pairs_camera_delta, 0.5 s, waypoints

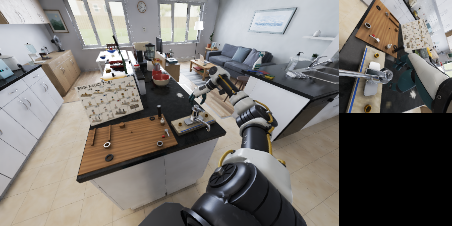R 187 -68 773, 0 63 78, -100 1 -1, 47, tips 15 16 124, 24 78 126, 6 78 125, -10 40 66, -21 39 59. Base. Head -42 38. Camera 624, 0 -78 -63

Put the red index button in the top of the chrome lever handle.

position x=+0 y=-6 z=-5 rotation rx=+0.1 ry=+0.0 rz=-0.1 grip=-1 thumb thumb_x=+0 thumb_y=+0 thumb_z=+0 index index_x=+0 index_y=+0 index_z=+0 middle middle_x=+0 middle_y=+0 middle_z=+0 ring ring_x=+0 ring_y=+0 ring_z=+0 little little_x=+0 little_y=+1 little_z=-1 | base forward=+0 left=+0 turn_left=+0.0
